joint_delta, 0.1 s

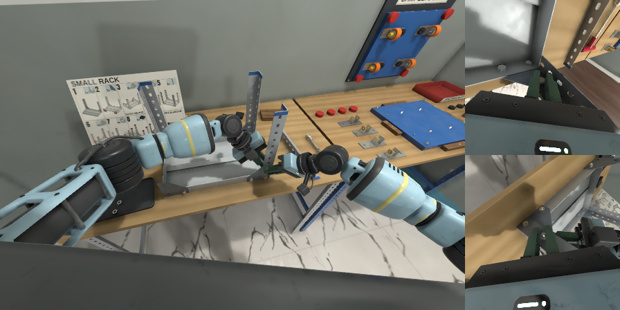R joints 64 42 -62 99 80 -48 34, 513 -95 76, 25 69 -68, -21 72 66, 12. L joints 86 10 -83 62 102 -56 -127, 544 -80 79, -6 -65 -76, 24 -74 62, 12. Torso joints 477. Base. Head 5 49. Camera 142 6 575, 66 5 -75, 8 -100 0

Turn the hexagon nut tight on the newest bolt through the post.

R567472436548311385639515 L500501501500501501498488 B500500500 E500500
